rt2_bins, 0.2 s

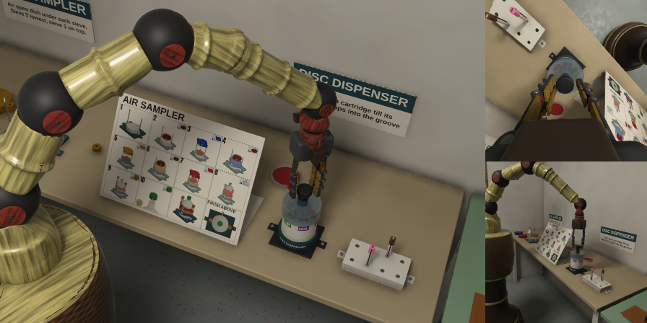R 666 -242 968, 0 0 -100, -92 40 -1, 47. Base. Camera -261 -888 2105, 53 49 -69, 71 -70 5

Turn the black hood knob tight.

0 128 128 128 128 129 134 153 128 128 128
